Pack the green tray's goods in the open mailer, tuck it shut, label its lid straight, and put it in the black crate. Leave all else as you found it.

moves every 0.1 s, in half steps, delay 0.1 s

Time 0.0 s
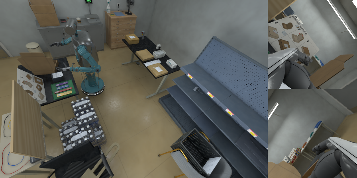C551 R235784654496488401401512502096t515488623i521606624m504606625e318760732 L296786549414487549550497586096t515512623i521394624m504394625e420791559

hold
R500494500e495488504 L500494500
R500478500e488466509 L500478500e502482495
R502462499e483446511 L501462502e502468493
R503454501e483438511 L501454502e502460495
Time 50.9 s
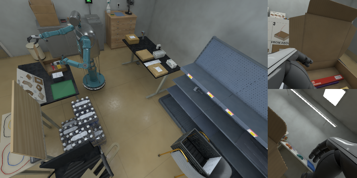C551 R191754613444571456444429457040t515519624i521574625m504574625e260750711 L274795568453564560579500562096t515512623i520399626m504398625e388768542

R497510499494496479500t501509499i500493499m500497500 L491482467500496500500t500489501i501508500m500512500
R496516500489494468500t500501500i500498500m500498500e486472508 L489472451500494500500t500487501i500507499m500512500
R494518500490494463500t500506499i500496499m500498499 L491470443500492500500t500487500i500505498m500511500
R494516500490494463500t501518496i500488497m500493498 L492470441501492502500t500488500i500507499m500512500
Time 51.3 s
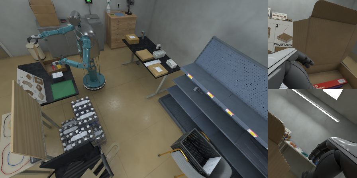C551 R191756613455576452436436458033t516523624i521570625m504572625e258747712 L273792562451564559577500563080t515502624i521407626m504406625e387765540

R496518500490492463500t500502500i500498500m500499500 L492470441503492501500t500488500i500512500m500512500
R496518500488492464500t499494501i500505501m500501501 L491468439501492502500t500488500i500512500m500512500
R496518500488494464500 L489468440500492500500t500489500i500512500m500511500
R496520500490494463500t500494501 L490470442500492500500t500491500i500506500m500505500
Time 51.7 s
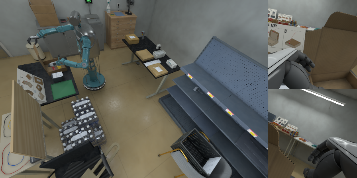C551 R191761613482580443422454459029t515526623i521569625m504570625e255740712 L270785548447563557573500568049t515485624i521421625m504423625e387759534

R494520500490492463500t500498501 L492470441501492502500t500498500i500505500m500504500
R494520500488492464500 L488470442501492502500t500498500i500504500
R495520498488494464500 L483470445500492500500t500497499
R497520497490494463500 L472470451500494500500t501485497i500510498m500505498
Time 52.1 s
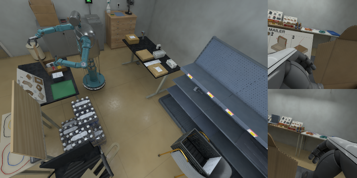C551 R190765612506577437414472458034t515522624i521571625m504571625e254738709 L268778535443562554569500572037t515480624i521428625m504428625e384755531

R495520498490494463500 L461470460t500499500i500501500m500501500
R496522500488494464500 L459472467503498501500m500499500
R496524500488494464500 L467476470
R497518499491494471500 L479484478i500498500
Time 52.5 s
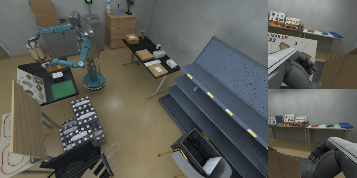C551 R190769612529567432411493455034t515522625i521571625m504571625e254740700 L260772527442562553567499574032t515476624i521430625m504430625e375752531

L491492488
hold
R500498500500500500500
R500500500
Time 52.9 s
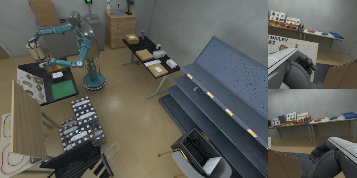C551 R190770612537562430412500453034t515522625i521571625m504571625e254740697 L258770524442562553567499574034t515478624i521429625m504429625e374752530

hold
R507500491499500498500t500506500i500496500m500496500 L492500507501500502500t500495500i500504500m500504500
R518500474497502497500 L477500524501500504500
R526502462495504498500t500506500i500496500m500496500 L468502534503498503500t500495500i500504500m500504500e477508511
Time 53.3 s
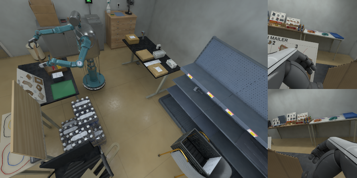C551 R191770610537561430412500453029t515525625i521569625m504569625e254740697 L257770526441561553567500574030t515475624i521431625m504431625e372753531

R528502461495504498500t500505500i500496500m500496500 L469502536503496503500t500496500i500504500m500504500
R526500468t500504500i500496500m500496500 L473500534504496505500t500496500i500504500m500504500
R522500474497504499500t500504500i500496500m500495500 L478502530503496503500t500496500i500504500m500504500
R514500482497504499500t500505500i500496500m500495500 L486500520501496502500t500496500i500504500m500504500
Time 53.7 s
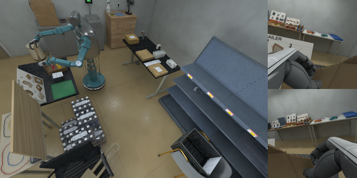C551 R197770603536558427411500455018t515531625i521564625m504564625e255742697 L251770533438558554565500576020t515470624i521436625m504436625e368755534

Rt500505500i500496500m500495500 L493500509t500497500i500504500m500504500
Rt500505500i500496500m500495500 Lt500496500i500505500m500504500
Rt500505500i500496500m500495500 L500500500t500496500i500505500m500504500
Rt500505500i500496500m500495500 Lt500496500i500505500m500504500
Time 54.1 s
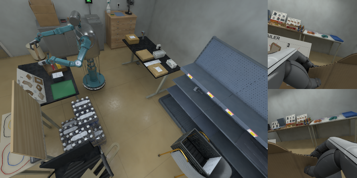C551 R198770601535558426410500457008t515536625i521560625m504558625e255743697 L249770535437557553564500577011t515466624i521440625m504440625e367756535

Rt500505500i500496500m500495500 Lt500496500i500505500m500505500
Rt500500499i500495500m500500499 Lt500496500i500505500m499500500
Rt500500499i500495500m500501499 Lt500496500i500505500m500499500
Ri500495500 Lt499500500i500501500m500501500
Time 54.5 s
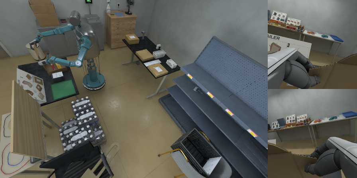C551 R198770601535557426410500457002t515538625i521554625m504556626e255743697 L249770535437557553564500577002t516462625i521446626m504443625e367756535

Rt501518494i500492496m501493498 Lt501486494i499510495m501507497
Rt504532486i499484491m501488495 Lt503471486i498519490m501511495
R500500500500508500500t506541477i498477486m501485493 L501500502501492502500t505463478i498525486m501513493
R501500504497524499500 L503500503501476504500t505464479
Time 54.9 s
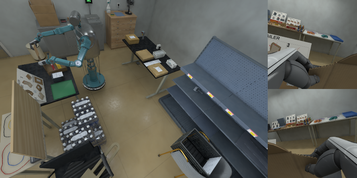C551 R198770601535558426410500457000t516541624i524552625m505555625e255743698 L249771535437557552564500577000t515459624i522448625m505445625e367757536

R504500505495536498500t505538478m500485492 L505500507504466505500m499513493
R507502506493538498500 L505500507504462505500
R508502503493536498500m498484491 L504502505501462504500t506466480i498525486
R510502503495538498500 L505502502501462502500
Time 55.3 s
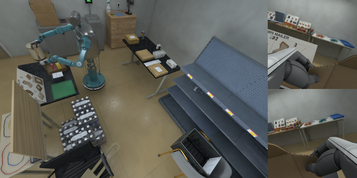C551 R199770601519555419403500477000t515542624i521553625m509555626e255742705 L250770536426554540547500588000t514458623i521448625m502445625e367764541

R508502503497540499500 L506502504501460502500
R507504506499542498500t510537479 L507502506501460502500e475532551
R507506506499542498500 L507502506500458500500e472526550
R507506506500542500500 L507502506500458500500
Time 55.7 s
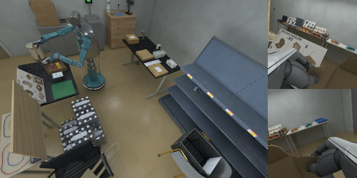C551 R200770601494553415400500507000t511542624i521552625m500557626e262755704 L250770537416552515518500598000t512459623i520449625m501444625e362774555

R509506505502542499500 L507502508499458498500t509464480i498523487m504515492
R511506506501544497500 L506502510499458498500e461510550
R513506506501544497500t512537478m505482489 L507502512499460498500e461500532
R515506505501540497500 L505502513499462498500e462492519
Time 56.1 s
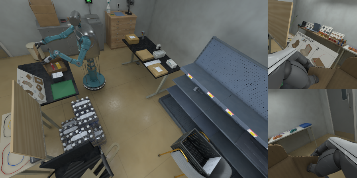C551 R202770602473552419405500531000t511542624i521552624m501557626e266761698 L252770539415553494492499600000t513459623i521449625m507445625e356776563

R519504503502536499500 L505502517498466501500t509464479e464488512
R524504501502528499500 L503500525498472501500e471490514
R529504497502518499500 L501500530497482499500e475494518
R532504488t513536479m505480488 L496498534t510465480m496516491
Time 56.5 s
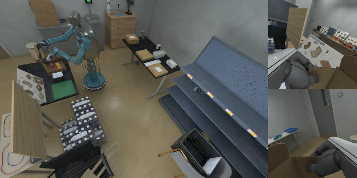C551 R206770603455553428415499553000t511543623i521552624m500557626e270765691 L253771542419553474469499595000t513459623i522449625m509445625e350774566

R532502479499504498500 L489500537498496501500
R531500470499506498500 L479500538500496500500
R527500470t510535480i498474486m502482490 L478500532500498500500t510467481i497526485m500515492
R516500476499500498500 L485500521
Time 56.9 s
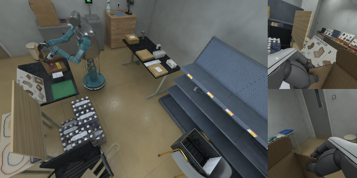C551 R211770600449553432420499560000t515543624i521555625m504553624e273767685 L252770548421553468462500592000t515458623i521447625m503447624e344774572

R511500485i498473485m501486492 Lt508465480m503509495
hold
hold
hold
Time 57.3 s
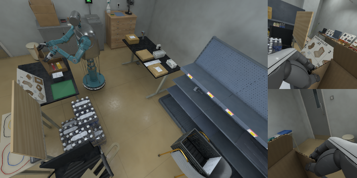C551 R212770599448553433420499561000t516542624i521554625m503553624e273767684 L251771549422553467461500592000t518459623i521446625m505448624e344774573

R523506498 L504502522
R540510508 L518508536
R552518516499494498500 L529514547t505465479i497528484m499510494
R556524517501492497500e516520535 L532520550502508499500e531520507
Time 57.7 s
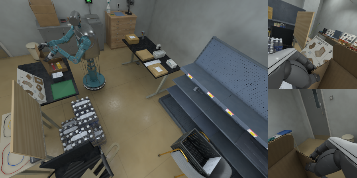C551 R215771601448552433421499561000t516542624i521555625m503553624e275769686 L254771551422552466461500592000t518459623i522446626m506447624e346775574

R557530519501490497500e515518539 L532528550502512499500
R557536519501488497500e519520544 L532534550501514497500t505466480i497528485m501509496
R555542519500486496500e522520545 L534540549503516497500
R552546516502484495500t505536480e521518548 L531544546503516497500
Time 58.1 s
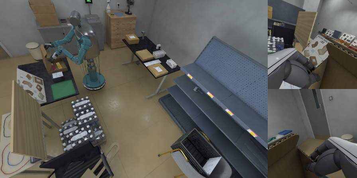C551 R225775608449552431419498559000t517542624i521555625m503553624e278773695 L263775558421552468463501593000t518458623i522444626m503448624e354779575

R547550516502482495500e520514550 L528546543503518497500
R544554515502480493500e519510555 L527550541503522497500t502467481i497530484m502510495
R542560514502476493500t503537478i498473486m502488494e516504558 L525556537503524497500
R539564511502474493500e514500559 L522558534503526497500
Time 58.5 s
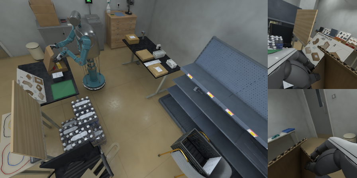C551 R233782615454551428415498553000t519543624i521556626m503553624e282776706 L271783565419552474470501595000t520457623i522443626m503447625e365784575

R536564510500474494500e513496555 L519558533504528499500t501468482m502511494
R536564510502472493500t502536479m502485492 L519558531506530498500
R531566507502470493500 L515560528506532498500t500469483i497532483m501512493
R526568505501468491500t502535479m500482490 L511562523506534498500
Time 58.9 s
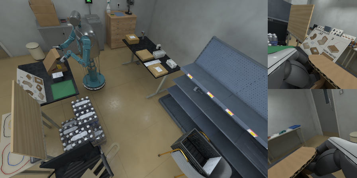C551 R239793620463552423409497541000t519544623i521559626m505557626e286775718 L278794570416552483482502598000t520457623i521442627m505445626e377785572

R523566504499466492500 L511564522506536498500
R523564504500464489500t501535480m497478489 L510560520507536497500e540484459
R519548499500470489500 L503544518
L495526515509520494500
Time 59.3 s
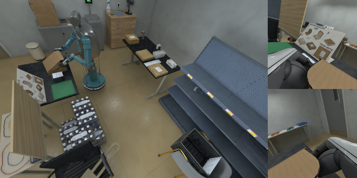C551 R242804623473552419404495529004t519542623i522561627m507560627e288774726 L282805572414551495496504600004t518460623i522439627m504443626e386784567

Rm503481490
hold
Rt501528486i498474489m504486493 L492512512t500474488i497528488m501512494
R506512493501480487500t500510496i499491497m502495498 L495510509509520494500t500491497i499510497m500504498
